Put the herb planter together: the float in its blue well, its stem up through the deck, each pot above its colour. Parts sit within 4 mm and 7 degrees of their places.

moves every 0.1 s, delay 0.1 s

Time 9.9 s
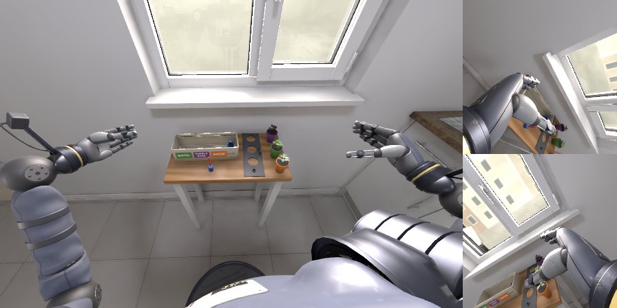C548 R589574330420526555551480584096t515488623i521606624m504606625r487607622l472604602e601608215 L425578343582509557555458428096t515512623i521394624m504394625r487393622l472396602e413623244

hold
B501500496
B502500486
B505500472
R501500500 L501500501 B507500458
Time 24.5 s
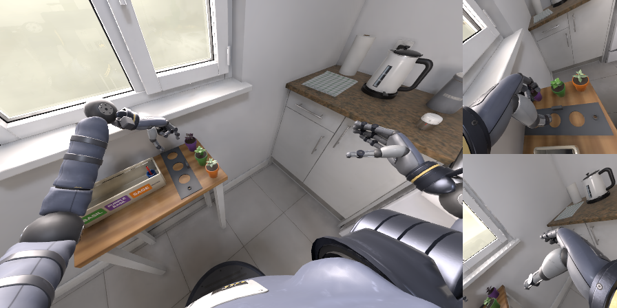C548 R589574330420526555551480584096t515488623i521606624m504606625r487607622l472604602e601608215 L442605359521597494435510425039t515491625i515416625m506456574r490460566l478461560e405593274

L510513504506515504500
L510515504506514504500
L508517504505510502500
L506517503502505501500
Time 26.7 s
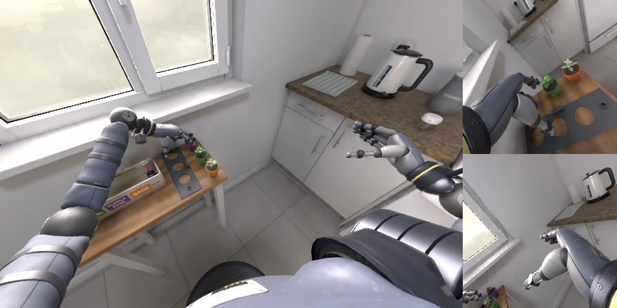C548 R589574330420526555551480584096t515488623i521606624m504606625r487607622l472604602e600608215 L448618362513599500417511446096t515512623i523395625m506396625r490460566l478461560e411595277

L499505499t500488501i500515501m500513500
L498510498t500486501i500514501m500513500
L497513498t500487500i500511500m500512500
L497514498501500500500t500488500i500511500m500512500
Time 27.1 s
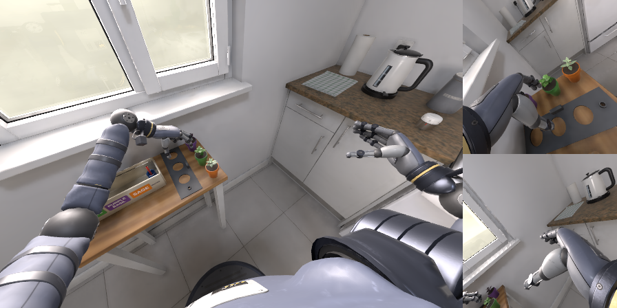C548 R589574330420526555551480584096t515488623i521606624m504606625r487607622l472604602e600608215 L448620361513599500416511446080t515502624i523408626m506406625r490460566l478461560e410596276

L497514498t500487500i500511500m500512500
L498515498t500487500i500511500m500512500
L499514498t500489500i500512500m500512500
L499514499t500490500i500512500m500512500
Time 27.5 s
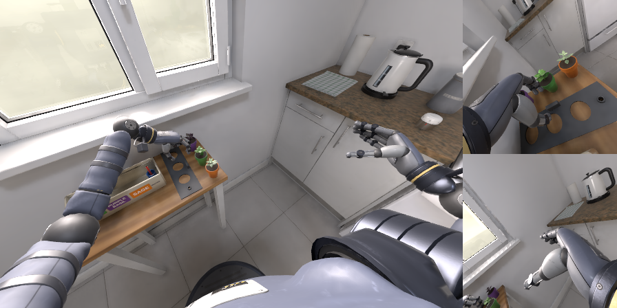C548 R589574330420526555551480584096t515488623i521606624m504606625r487607622l472604602e601608215 L447626361513599501416512446050t515486624i523421626m506421625r490460566l478461560e410598274

L499515499t500491500i500506500m500505500
L500515499t500496500i500505500m500505500
L500514499t500497500
L501514500501500499500t500499500m500501500
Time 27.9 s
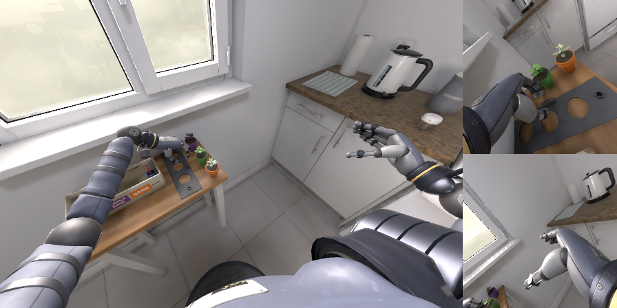C548 R589574330420526555551480584096t515488623i521606624m504606625r487607622l472604602e601608215 L446632360514599501417512446029t515476624i523432626m506431625r490460566l478461560e411601273

L502514501t500492499i500504499m500504499r500500499l500500499
L503514501t500498500i500501500m500501500r500501500
L505512502i500499500r500501500l501500500
L506512503m500498501r500500501
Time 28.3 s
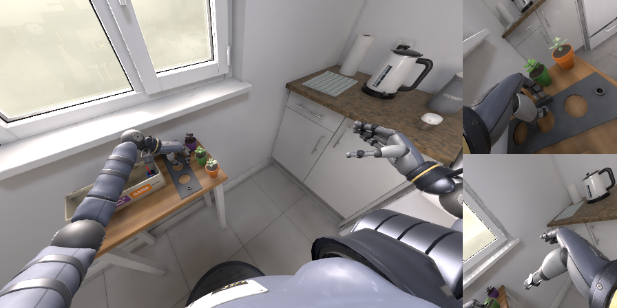C548 R589574330420526555551480584096t515488623i521606624m504606625r487607622l472604602e601608215 L447638361515599502417513446020t515471624i523436625m506436624r490460566l478461559e413603272

L505513503m500495503
L504513502
Lm500490506
Lm501487507
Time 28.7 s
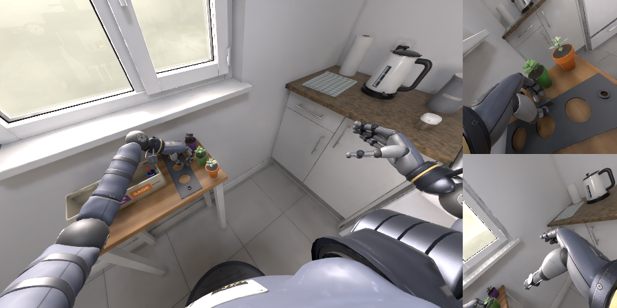C548 R589574330420526555551480584096t515488623i521606624m504606625r487607622l472604602e600609216 L449639363515599503417514447019t515473624i523434626m506444619r490460567l479461560e414603274

Lm501484508
Lm501482509
L500510500t500503500i500497500m501474510
L499506500497500501500m501473510
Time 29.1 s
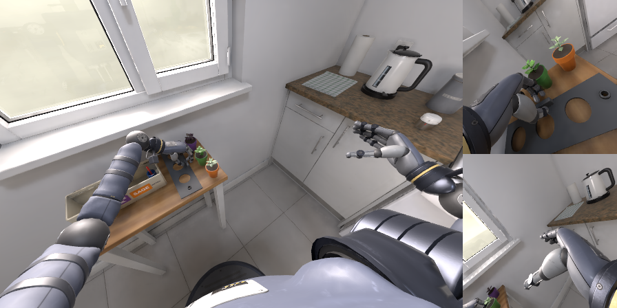C548 R589574330420526555551480584096t515488623i521606624m504606625r487607622l472604602e600609216 L450639363515599503417514447020t515473624i523434626m506442619r490460567l479461560e414603274

L498502500496500501500
L499496501m500505499
L500501499498501500500m499513497
L500507499m499512497
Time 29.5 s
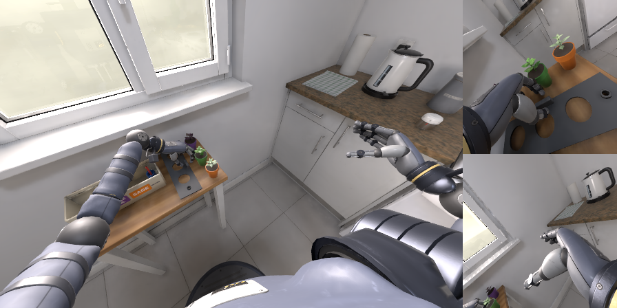C548 R589574330420526555551480584096t515488623i521606624m504606625r487607622l472604602e601608215 L449640362514599500417512446036t515475624i524431626m507418629r490460567l479461560e415602273

L500509500m500506498
L500510500
L501507500
L501504499
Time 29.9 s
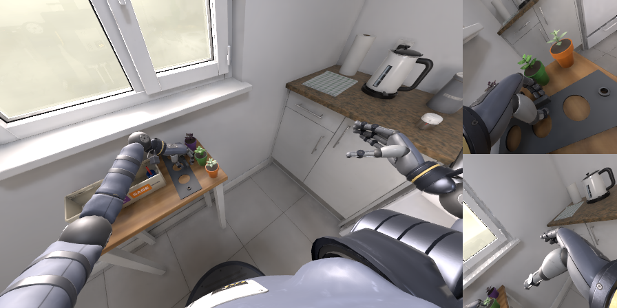C548 R589574330420526555551480584096t515488623i521606624m504606625r487607622l472604602e601608215 L449643362514599498416511447030t515476624i524431626m506430626r490460567l479461560e416602274

L500503499
hold
hold
L500503500
hold
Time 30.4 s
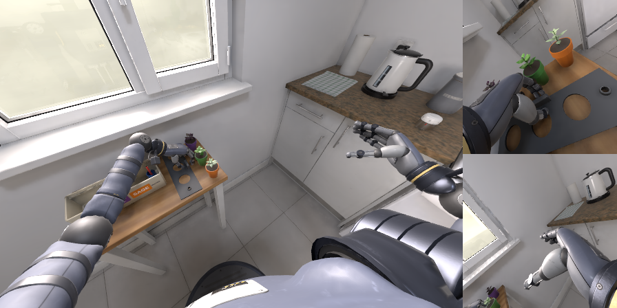C548 R589574330420526555551480584096t515488623i521606624m504606625r487607622l472604602e600608215 L449644362513599498416511447030t515475624i524431626m507431626r490460567l479461560e416602274

Lt501498501i500503500m500503500
L500501499501499500500t501496499i500503499m500503499r500500499
L500499499502499500500t501489498i500506499m500507498r500500497l500500498
L500497499502499499500t500498500i500501500m500501500r500500499l499500500
L500496500r500500501
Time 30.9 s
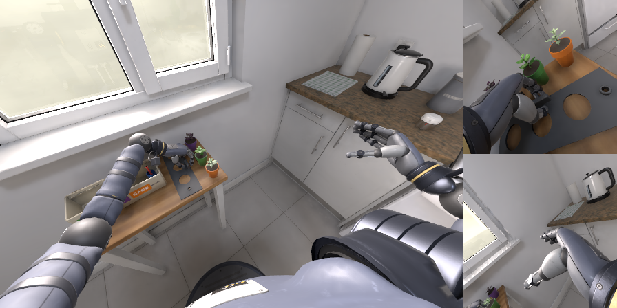C548 R589574330420526555551480584096t515488623i521606624m504606625r487607622l472604602e601608215 L449644362513599500417511446018t515469623i524436625m507436624r490460565l479461559e416603273

Ll500500501
L501499500t500502500i500499500
hold
hold
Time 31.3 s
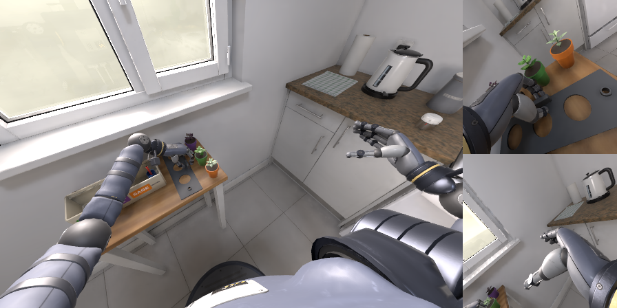C548 R589574330420526555551480584096t515488623i521606624m504606625r487607622l472604602e601608215 L450643362514599501417512446023t515472624i524434625m507434625r490460566l479461560e415603273

L501498499500501500500
L503496499500502500500
hold
hold
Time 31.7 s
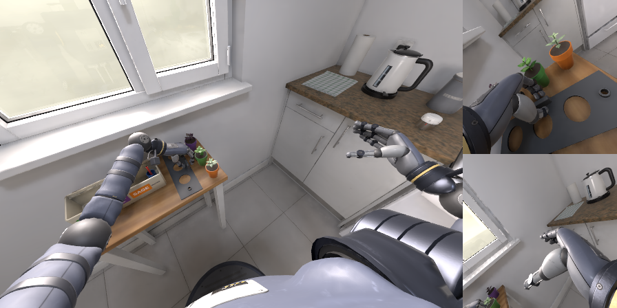C548 R589574330420526555551480584096t515488623i521606624m504606625r487607622l472604602e601608215 L450642361514599500416512447024t515473624i524434625m507434625r490460566l479461560e415603273

hold
Lt501492500i498504500m498505499
Lt502485497i498508498m498508497
Lt502484496i499508497m498508496
Lt502482494i499508497m499508496
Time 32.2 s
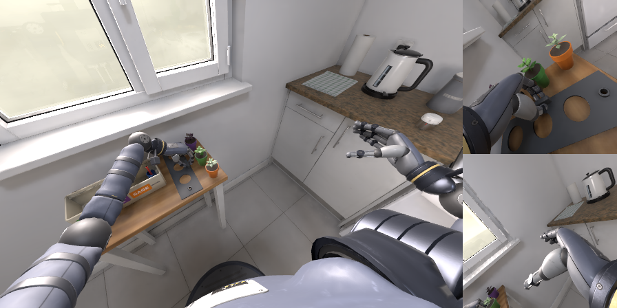C548 R589574330420526555551480584096t515488623i521606624m504606625r487607622l472604602e601608215 L450642361514599500416512447009t516464623i522439624m505439624r490460566l479461560e415603273

Lt502482493i499508497m500508496
Lt502482493
hold
hold
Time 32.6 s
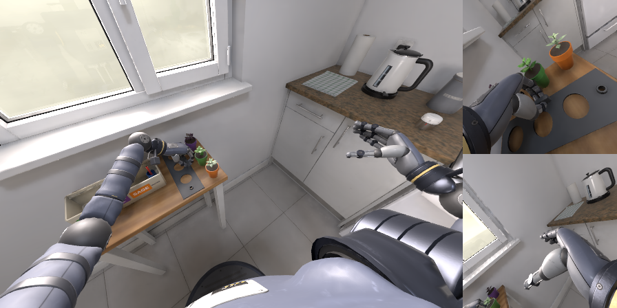C548 R589574330420526555551480584096t515488623i521606624m504606625r487607622l472604602e601608215 L450642361514599500416512447007t516462623i521439624m504440623r490460566l479461560e415603273

hold
L500492499
L500483499
L499472498
L499462497500499500500
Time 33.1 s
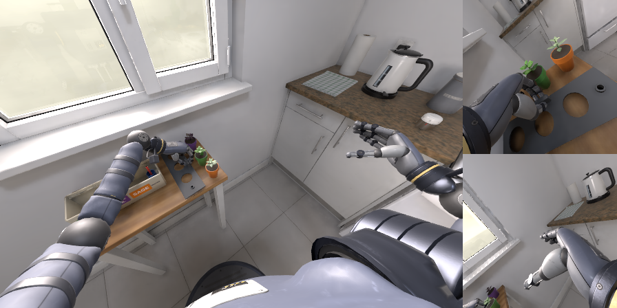C548 R589574330420526555551480584096t515488623i521606624m504606625r487607622l472604602e601608215 L451639361514599501416512447007t517462623i521439624m504441622r490460566l479461560e415602273

L497457495500495500500
L496459492500490500500
L494464491500485500500
L492470490500483500500
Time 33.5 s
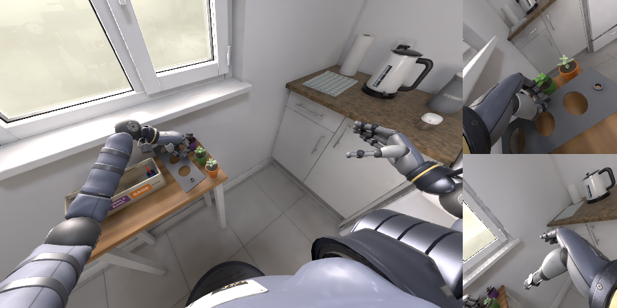C548 R589574330420526555551480584096t515488623i521606624m504606625r487607622l472604602e600608215 L449622359514599502420512441007t517462623i521440624m504441622r490460566l479461560e410600272

L490474488499482500500
L487477487499481500500
L484479486500481500500
L481483485500481500500
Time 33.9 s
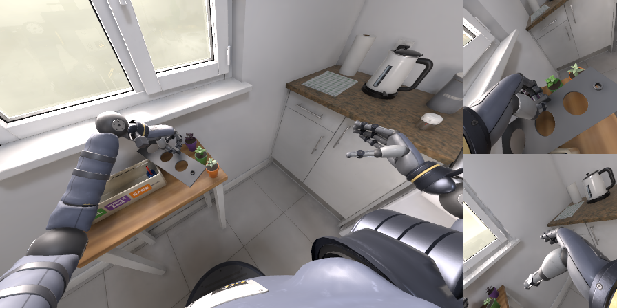C548 R589574330420526555551480584096t515488623i521606624m504606625r487607622l472604602e600608215 L445610355513599505439512422007t517462623i521440624m504441622r490460566l479461560e404601267

L479487485500482500500
L477489485500482500500
L476493485499482500500
L474495486499481500500
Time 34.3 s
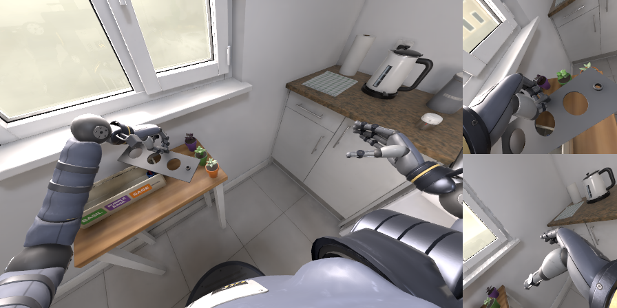C548 R589574330420526555551480584096t515488623i521606624m504606625r487607622l472604602e601608215 L436604348511599509462513408007t517462623i521440624m504441622r490460566l479461560e398603260

L474497486500481500500
L474498487500482500500
L473499488500482500500
L472500489500482500500
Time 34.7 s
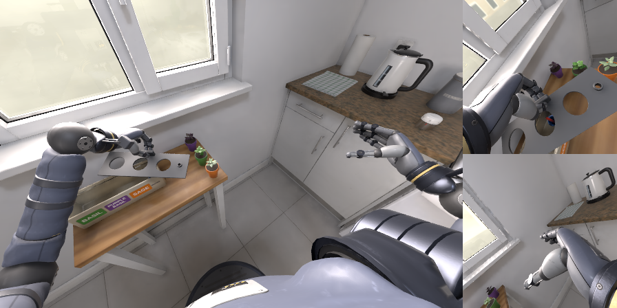C548 R589574330420526555551480584096t515488623i521606624m504606625r487607622l472604602e601608215 L425603343508599512489513401007t517462623i521440624m504441622r490460566l479461560e394605252

L473502489499482500500
L473502490499481500500
L473503490500481500500
L472504491500482500500
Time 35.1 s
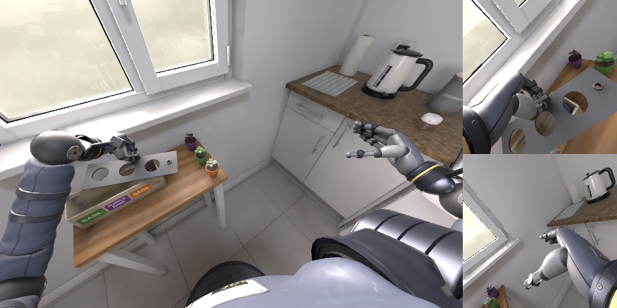C548 R589574330420526555551480584096t515488623i521606624m504606625r487607622l472604602e601608215 L413603338505599513517512402007t517462623i521440624m504441622r490460566l479461560e392606247

L472505492499482500500
L472505493500482501500
L471508493500482501500
L470509493500484500500
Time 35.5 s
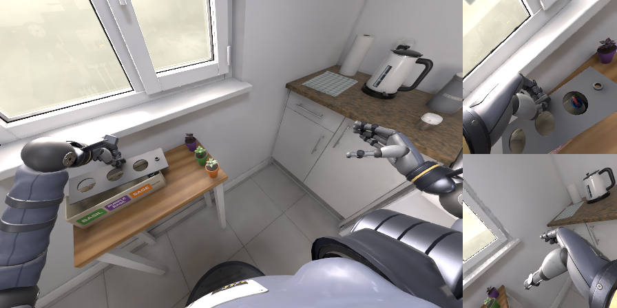C548 R589574330420526555551480584096t515488623i521606624m504606625r487607622l472604602e601608215 L401605335501599514543513410007t517462623i521440624m504441622r490460566l479461560e390607242

L475510495500489500500
L481511497499495500500
L489509499499498500500
L495507500
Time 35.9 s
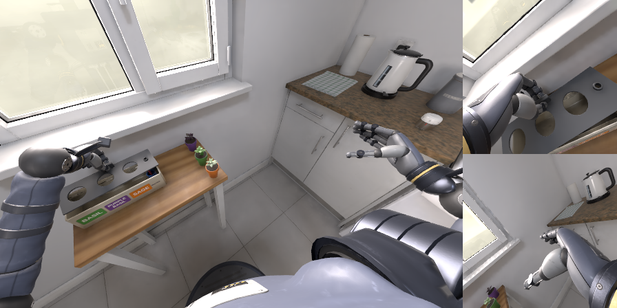C548 R589574330420526555551480584096t515488623i521606624m504606625r487607622l472604602e601608215 L390610332499599514557512419007t517462623i521439624m504441622r490460566l479461560e390608238

L498505500
L499503500
L500501500
hold
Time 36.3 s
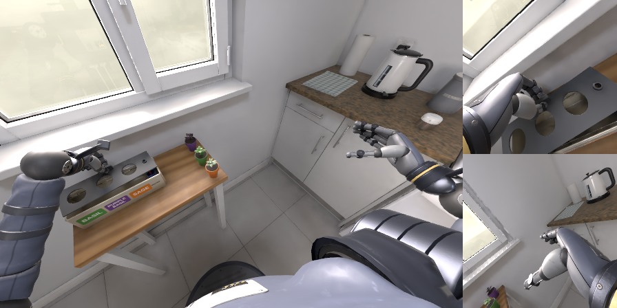C548 R589574330420526555551480584096t515488623i521606624m504606625r487607622l472604602e601608215 L388612332499599514558512419007t517462623i521440624m504441622r490460566l479461560e389608237

hold
hold
L500502499499504498500
L499505500497507495500
L498505500497507495500
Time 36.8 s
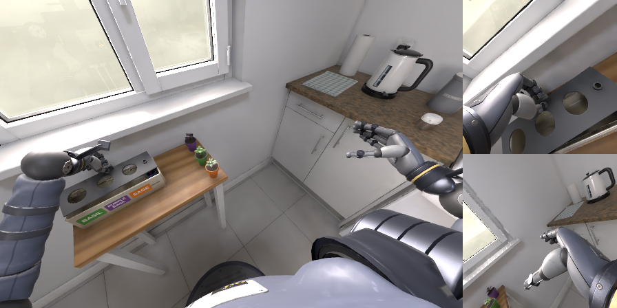C548 R589574330420526555551480584096t515488623i521606624m504606625r487607622l472604602e600608215 L388613332500599513556511418007t517462623i521439624m504441622r490460566l479461560e389608237

L499504500497505496500
hold
L500502500
L500503500
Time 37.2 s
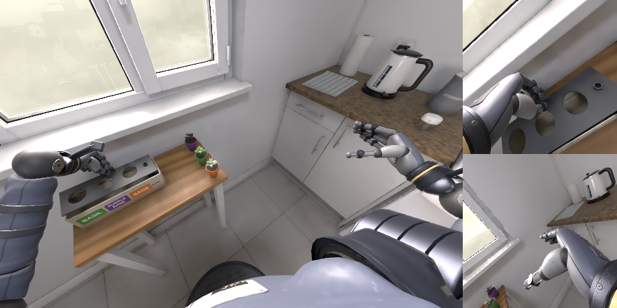C548 R589574330420526555551480584096t515488623i521606624m504606625r487607622l472604602e601608215 L388615332506599509550505414007t517462623i521440624m504441622r490460566l479461560e389607237

L500505499501500501500
L500505500
L499506500
L499506500
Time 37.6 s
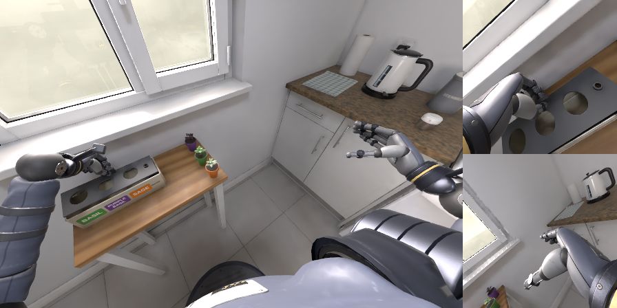C548 R589574330420526555551480584096t515488623i521606624m504606625r487607622l472604602e601608215 L388617332505599510550506414007t517462623i521440624m504441622r490460566l479461560e389608235

L500505500
L502503500
L503502500
L501503500499500498500
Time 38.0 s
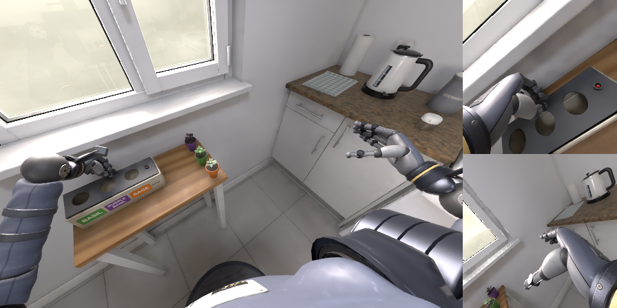C548 R589574330420526555551480584096t515488623i521606624m504606625r487607622l472604602e601608215 L388619332505599510550506414007t517462623i521440624m504441622r490460566l479461560e389609235

L500506501498500497500
L499506501500500499500
L500505500503500502500
L501504499506499504500
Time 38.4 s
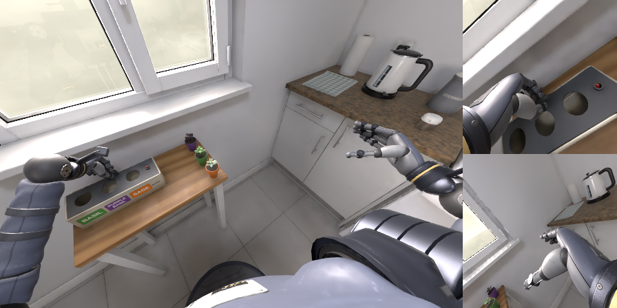C548 R589574330420526555551480584096t515488623i521606624m504606625r487607622l472604602e601608215 L388621333507599509550504414007t517462623i521440623m504441622r490460566l479461560e390610235

L501503498507499505500
L501502499505499504500
L500501500
L500500500500500500500
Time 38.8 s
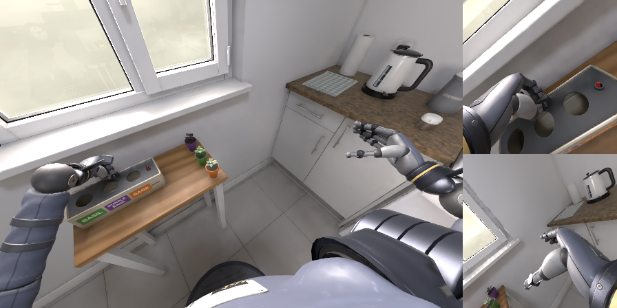C548 R589574330420526555551480584096t515488623i521606624m504606625r487607622l472604602e601608215 L388623332501599517551514415007t517462623i521439624m504441622r490460566l479461560e391612230

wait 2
Lt501487495i500506498m500505498
L500499500t500496498i500502499m500502499
L500498500t500501500i500499500m500499500
L500496500t500502500i500498500m500498500
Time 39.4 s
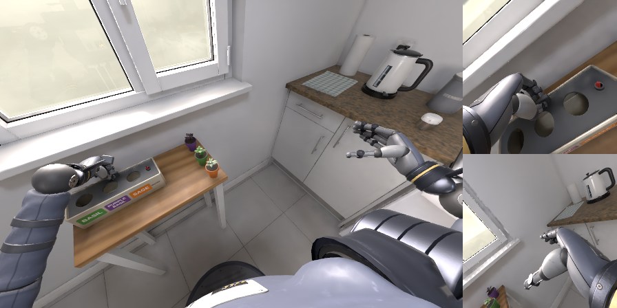C548 R589574330420526555551480584096t515488623i521606624m504606625r487607622l472604602e601608215 L388623332501599517551514415007t517462623i522439624m504440623r490460566l479461560e391612230

L503489499t500503500i500497500m500497500e496495502
L508483499t500504500i500496500m500496500
L523483500501499499500t499516501i500486501m501487501
L538485501501499497500t499524501i501478501m501478502
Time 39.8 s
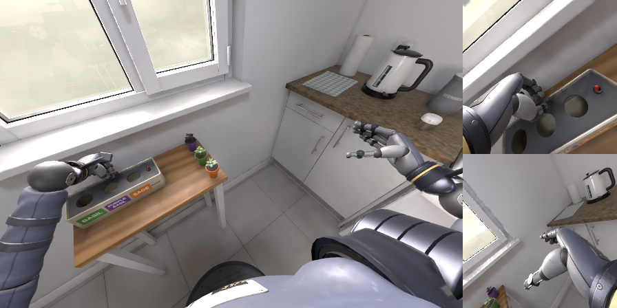C548 R589575330420526555551480584096t515488623i521606624m504606625r487607622l472604602e600609215 L390619332501598517551514415014t517466623i522435624m504437623r490460566l479461560e390611231

L548489503502497493500t499526501i501476501m502476502
L552494504504494489500t499518500i502486500m501485501
L554498504505493487500i501495500m501493500
L554499504506493487500
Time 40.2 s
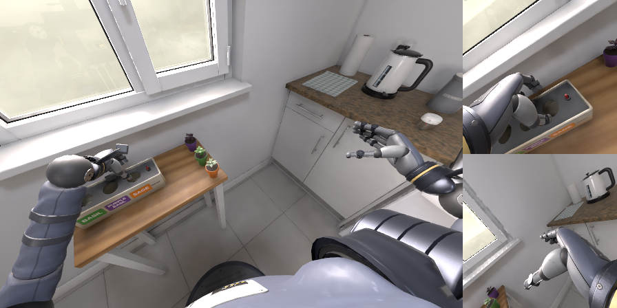C548 R589575330420526555551480584096t515488623i521606624m504606625r487607622l472604602e600609215 L409614333510597521556512418067t516493624i523410625m506412625r490460566l479461560e397615238

L555500504506493487500
L555501505506493487500t500501500e535516510
L555502505507493488500e536515508
L554503505507493488500e530512506
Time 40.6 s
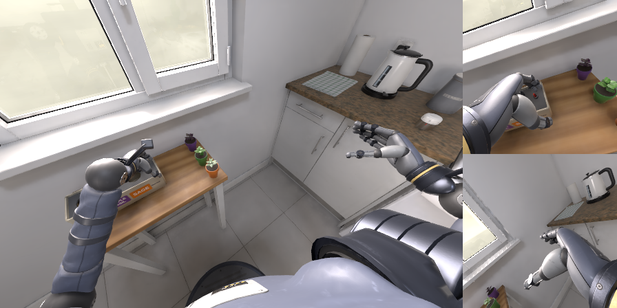C548 R589575330420526555551480584096t515488623i521606624m504606625r487607622l472604602e600608215 L433614336525591532567507426072t515496624i523409625m506410625r490460566l479461560e412623244

L554503505507493488500e517505506
L554505506508493488500e507499508
L551507506507494489500e503496511
L546508506506495491500e507497512
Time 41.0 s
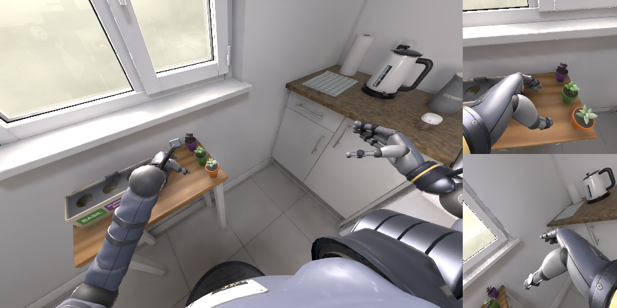C548 R589574330420526555551480584096t515488623i521606624m504606625r487607622l472604602e600608215 L457615338536582545575503434072t515497624i523409625m506410625r490460566l479461560e421625247

L535509507e513500509
L525508506502499498500e515502505
L514507504
L507506503
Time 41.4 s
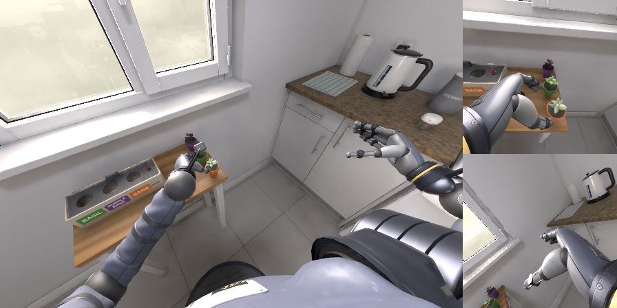C548 R589574330420526555551480584096t515488623i521606624m504606625r487607622l472604602e600608215 L473618341540576551578501438072t515497624i523410625m506410625r490460566l479461560e426625251

L503504502
L501503502
hold
L500500500
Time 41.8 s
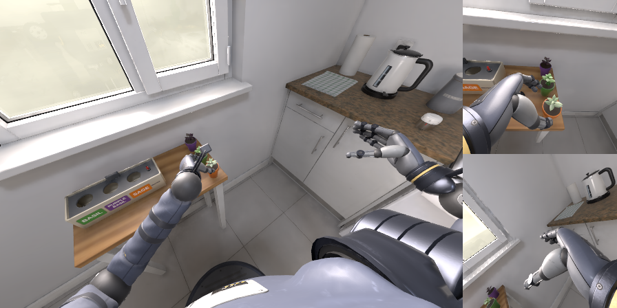C548 R589574330420526555551480584096t515488623i521606624m504606625r487607622l472604602e600608215 L475620342540576552578500438072t515497624i523410625m506410625r490460566l479461560e427625251

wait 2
Li500499500m500501500
Lt500504501i498495501m499512498
Lt500509500i495490500m499531483
Lt500513499i493488498m500542461
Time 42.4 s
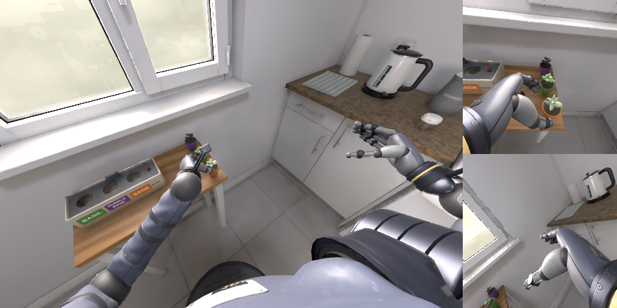C548 R589574330420526555551480584096t515488623i521606624m504606625r487607622l472604602e600608215 L475620342540576552578500438073t515499625i522405626m505418624r490460566l479461560e427625251

Lt500511499i494491498m501531456
hold
hold
Lm500501495
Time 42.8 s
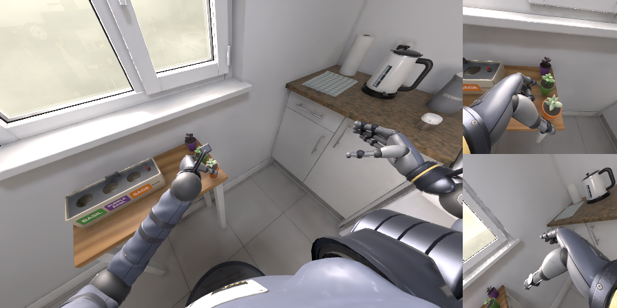C548 R589574330420526555551480584096t515488623i521606624m504606625r487607622l472604602e600608215 L475620342540576552578500438071t515511623i515394624m506456578r490460566l479461560e427625251

hold
hold
L503507504t500486502i500508502
L506514508t500482502i500511502
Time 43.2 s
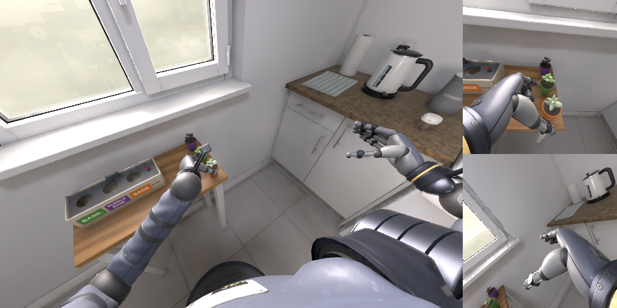C548 R589574330420526555551480584096t515488623i521606624m504606625r487607622l472604602e600608215 L475620343540575552578501438071t515511623i515395624m506457574r490460566l479461560e427625251

L509520511499500499500t500484501i500512501
L509521511t500496500i500512500
L508519510t500499500i500501500
L506514507t500492500i500505500m500500499r500500499l500500499
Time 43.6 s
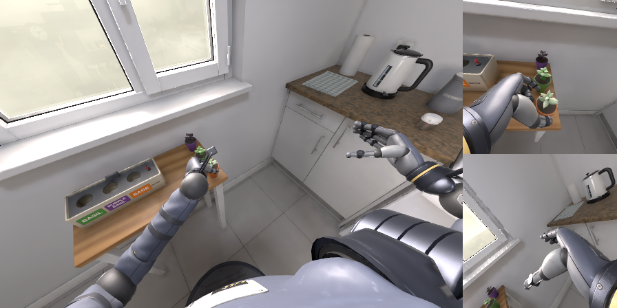C548 R589574330420526555551480584096t515488623i521606624m504606625r487607622l472604602e600608215 L479629347541576551578499438046t515495625i515411626m506457574r490460566l479461560e430626250

L503509505t500497500i500503500m500499500l501500500
L502506503t500498500i500503500e498499502
Lt500492500i500509500m500500498r500499498l500500498e497499502
Lt500502500i500501500m500500501r500500501l500500501
